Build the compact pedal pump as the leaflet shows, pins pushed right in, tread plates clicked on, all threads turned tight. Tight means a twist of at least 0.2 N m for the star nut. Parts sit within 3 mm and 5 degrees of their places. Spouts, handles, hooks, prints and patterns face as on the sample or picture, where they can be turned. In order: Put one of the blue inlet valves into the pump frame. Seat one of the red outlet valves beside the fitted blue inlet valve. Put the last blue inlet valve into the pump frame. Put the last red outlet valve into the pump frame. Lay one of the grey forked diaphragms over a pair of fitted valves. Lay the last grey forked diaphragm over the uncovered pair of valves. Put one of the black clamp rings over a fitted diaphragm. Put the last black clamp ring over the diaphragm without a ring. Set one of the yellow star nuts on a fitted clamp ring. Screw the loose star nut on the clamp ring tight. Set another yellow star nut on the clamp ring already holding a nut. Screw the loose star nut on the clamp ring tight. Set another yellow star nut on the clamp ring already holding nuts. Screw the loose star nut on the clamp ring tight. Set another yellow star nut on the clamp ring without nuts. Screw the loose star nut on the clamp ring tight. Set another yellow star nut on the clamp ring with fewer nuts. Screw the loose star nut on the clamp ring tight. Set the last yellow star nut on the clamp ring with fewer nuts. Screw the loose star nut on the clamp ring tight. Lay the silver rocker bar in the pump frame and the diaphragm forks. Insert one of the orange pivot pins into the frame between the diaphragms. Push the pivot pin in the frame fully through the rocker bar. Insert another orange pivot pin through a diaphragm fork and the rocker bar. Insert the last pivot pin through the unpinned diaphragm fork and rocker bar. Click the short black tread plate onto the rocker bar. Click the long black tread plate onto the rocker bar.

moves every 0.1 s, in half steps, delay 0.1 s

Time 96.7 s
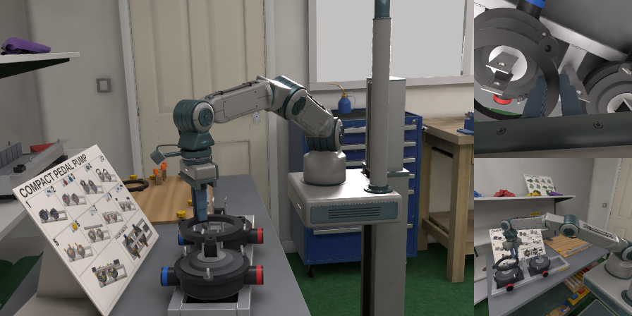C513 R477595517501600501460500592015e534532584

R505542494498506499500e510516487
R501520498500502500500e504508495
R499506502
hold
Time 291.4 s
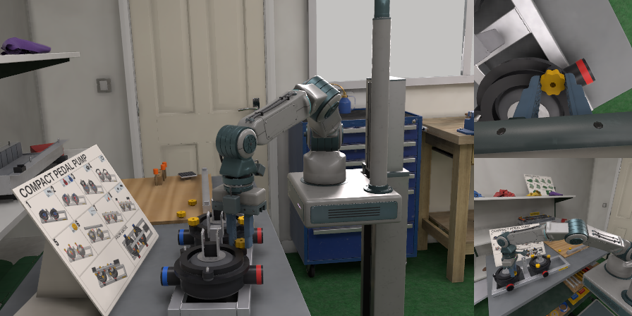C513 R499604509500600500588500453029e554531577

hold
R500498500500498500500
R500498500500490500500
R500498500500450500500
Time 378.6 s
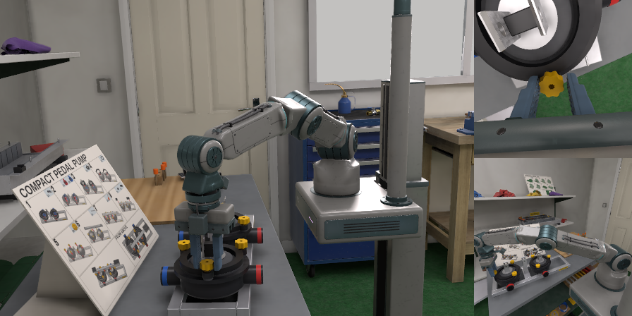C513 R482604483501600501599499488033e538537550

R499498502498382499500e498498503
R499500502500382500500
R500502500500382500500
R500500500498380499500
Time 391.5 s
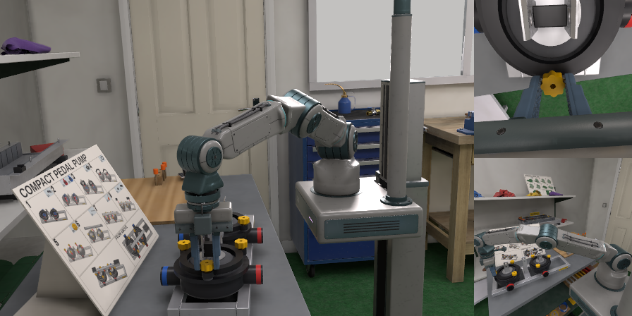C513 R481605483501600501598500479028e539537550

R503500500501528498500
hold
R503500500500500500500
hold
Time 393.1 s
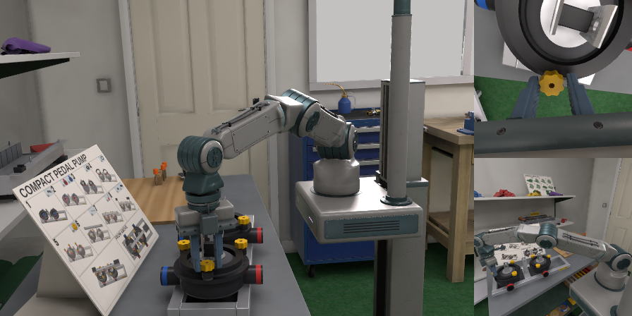C513 R482605483501600501587499549033e536536551

R499500502500380500500
R500500500498380499500
R500498500498382499500
R499500502500382500500
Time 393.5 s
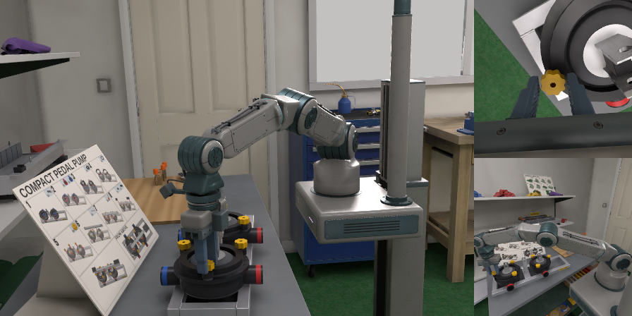C513 R482605483501600501522499598033e535535552

R500500500500382500500
R500500500500382500500
R499498502500382500500
R499500502500380500500
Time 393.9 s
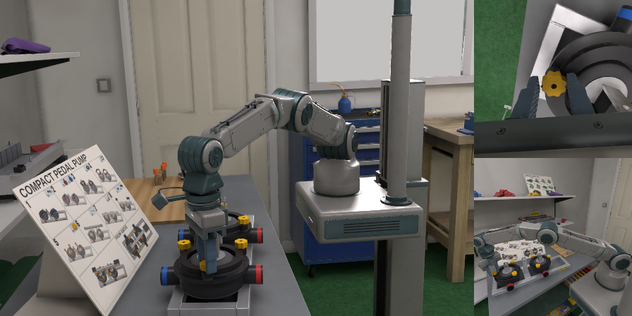C513 R482605483500600501442500581033e532535554

R500500500501380498500
R499500502501382498500
R500500500500382500500
R499500502498382499500
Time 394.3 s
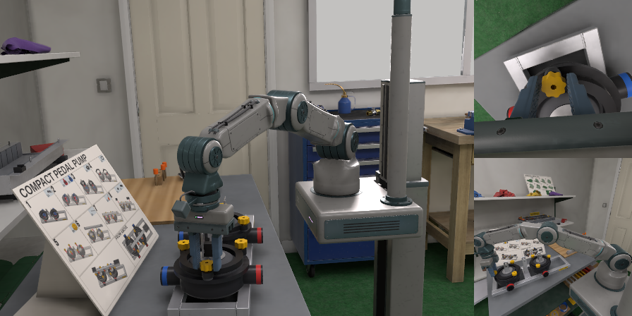C513 R482605483501600501401500510033e530535555

R502500501498382499500
R499500502500382500500
R500498500500380500500
R500500500500380500500
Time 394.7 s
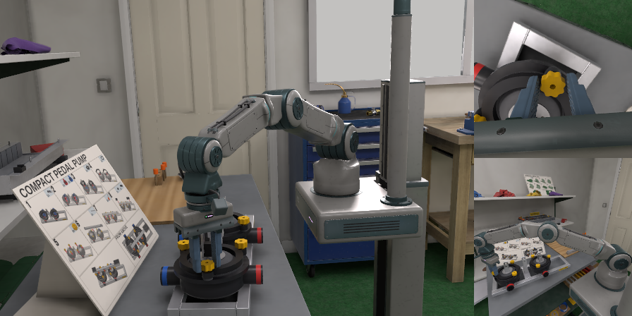C513 R482605483501600501426501432033e527535557

R499500502500382500500
R499500502498382499500
R500498500498382499500
R500500500500382500500
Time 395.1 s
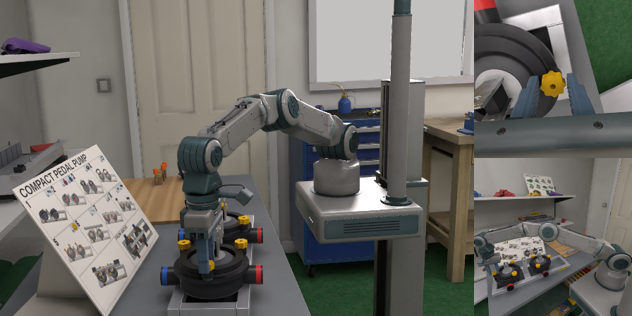C513 R482605483501600501501501400033e525536559

R500500500500382500500
R499500502500390500500
R499500502498428499500
R502500501500470500467
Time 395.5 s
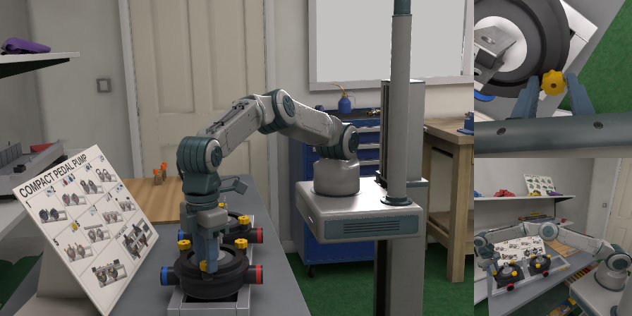C513 R482605483501600501567500426033e523536560

hold
hold
hold
R500500500500508500500
R500500500500546500500
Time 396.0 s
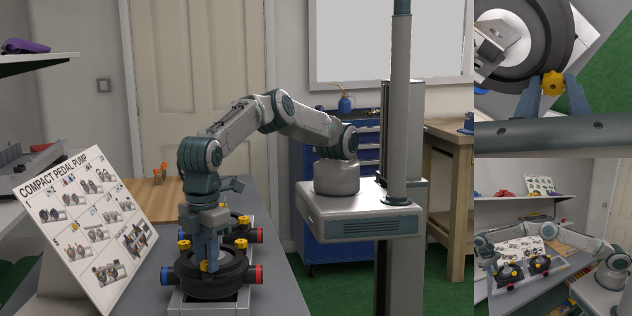C513 R482605483501600501568500427029e523536560

R500500500500586500500
R500500500500610500500e517494491
R500500500500614500500
R500500500502614501500
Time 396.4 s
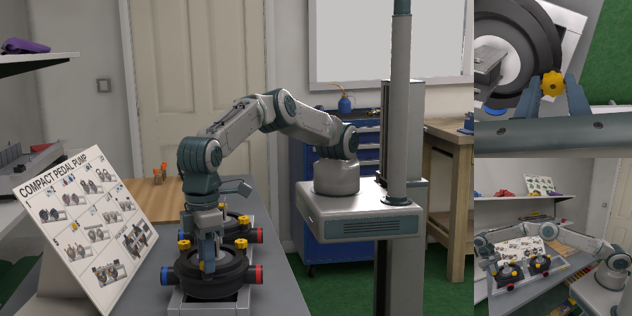C513 R482605483501600501515501401029e525535558

R500500500502614501500
R500500500502614501500
R500500500502614501500
R500500500502614501500
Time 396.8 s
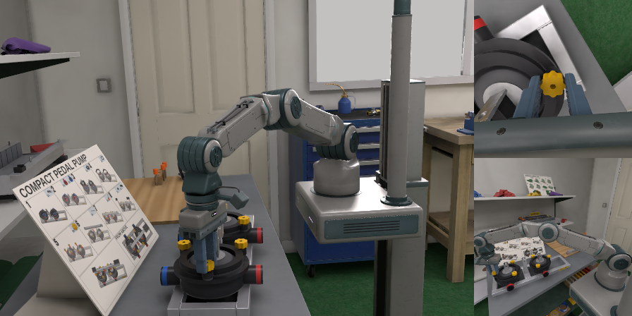C513 R482605483501600500439501421029e527535557

R500500500502616501500
R500500500502616501500
R501500498502614501500
R501500498500614500500
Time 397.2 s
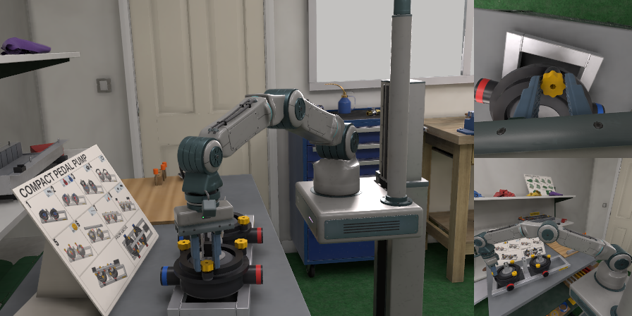C513 R482605483501600500400501491029e530534556

R501500498500614500500
R501500498500614500500
R501500498500614500500
R501500498500614500500
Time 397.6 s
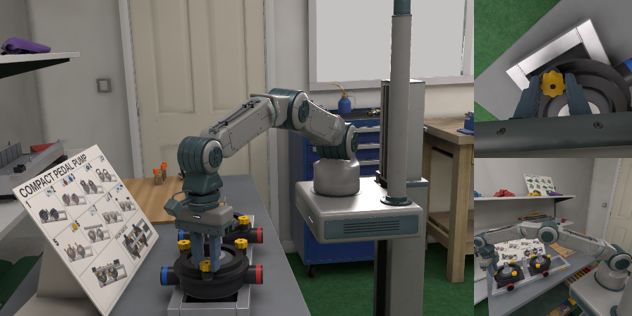C513 R482605483501600500425500566029e532535554

R501500498500614500500
R501500498501614498500
R503500500503608500500
R503500500502570501500
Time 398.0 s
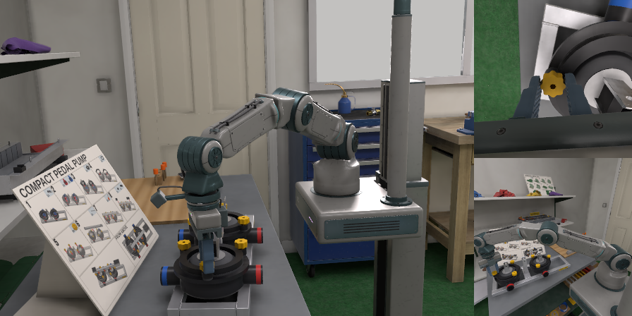C513 R482605483501600500496500600029e534535553

R503500500502528501500
hold
hold
R503500500501544498500
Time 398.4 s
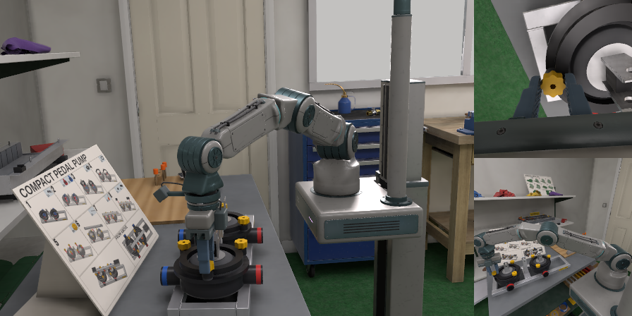C513 R482605483500600500517499598029e534535553

R503500500501590498500
R503500500501612498500
R503500500502614501500e514510488
R503500500502616501500
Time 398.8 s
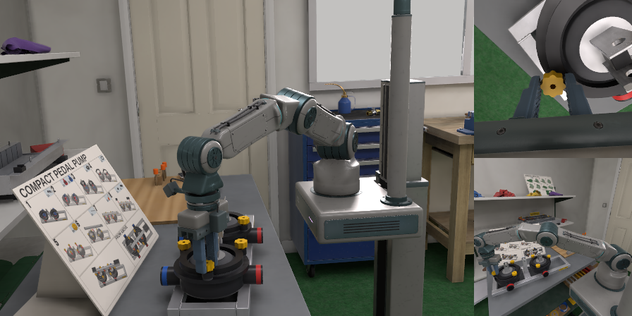C513 R482605483501600500569499572029e536536551

R503500500500612500500
R502500501500574500500
R502500504501532498500
hold
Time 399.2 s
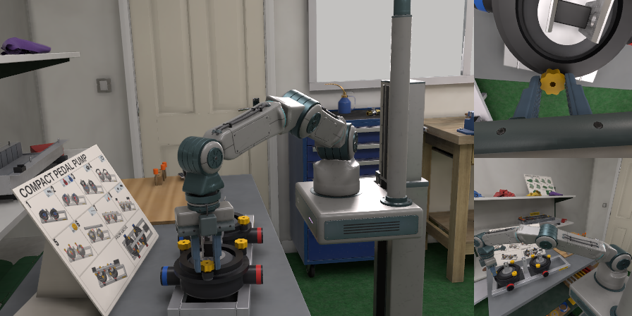C513 R482605483500600501598500520028e537537550

hold
R502500504501504498510
hold
hold
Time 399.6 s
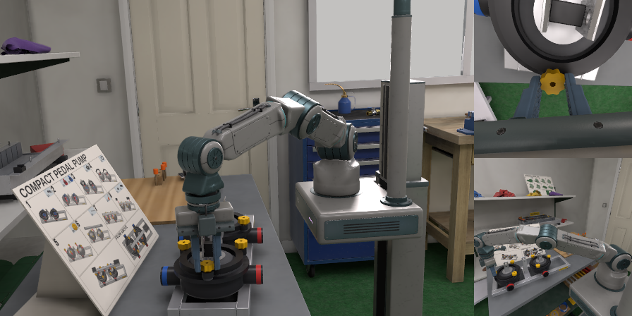C513 R482605483500600501598499518038e537538550

hold
hold
hold
R500482503
R500462503
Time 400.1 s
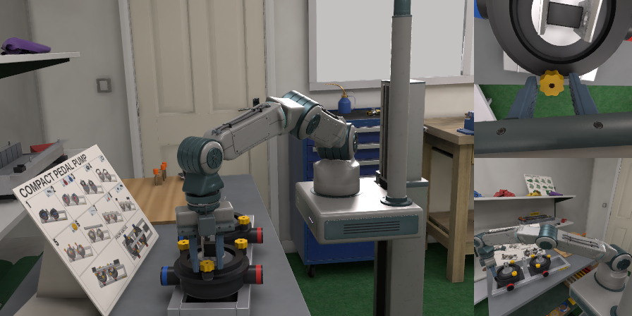C513 R482605483501600501598499517038e537537550

R500436510
R497422523
R497418550
R496424575
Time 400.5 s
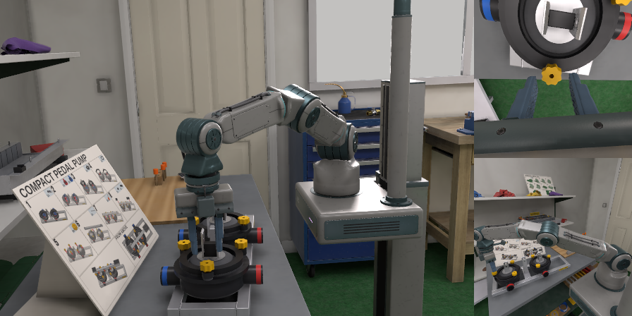C513 R482592486501600501598499517038e539528554

R496440595500502500500
R494456606e540404553
R494472614e539414555
R493480615
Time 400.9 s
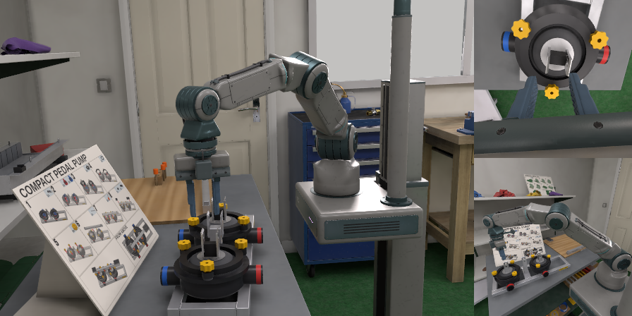C513 R481580506501600501599499516038e546508565

R493490615500502500500
R491494614
R491498617502502501500
R491502617
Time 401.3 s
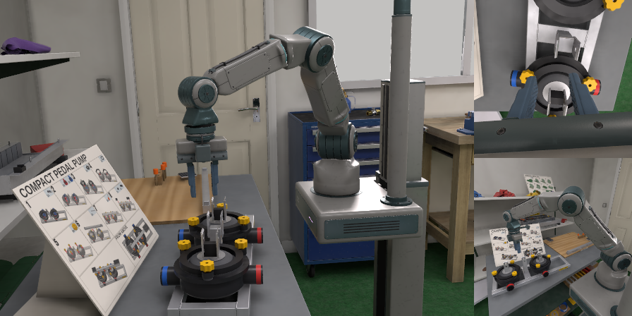C513 R479578530501600500599499515038e550495578

R491506617
R491506617500502500500
R493508615
R493510615500502500500
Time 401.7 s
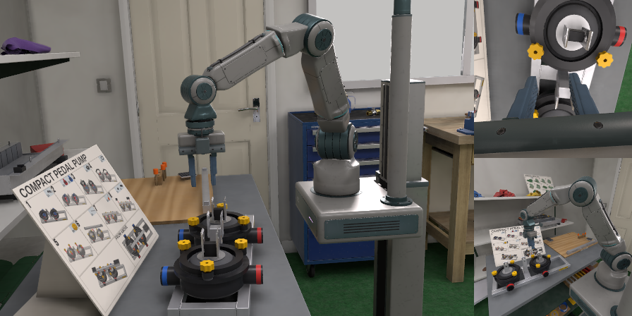C513 R478580554500600500599500514038e552488590

R491514614501502498500
R491514614503502500500
R493516615502502501500
R493516615
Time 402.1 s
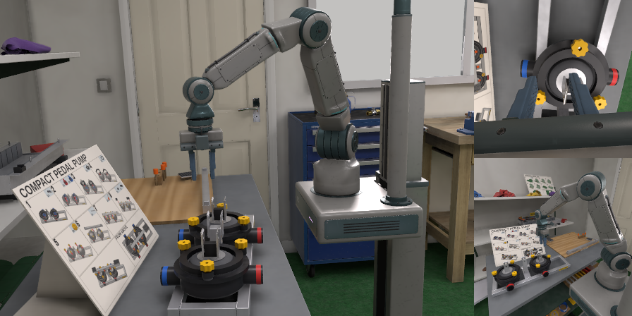C513 R476582577500600501599500513038e552484600

R491518617500502500500
R491520614501502498500
R491520614e487500523
R493520615500502500500e484502521
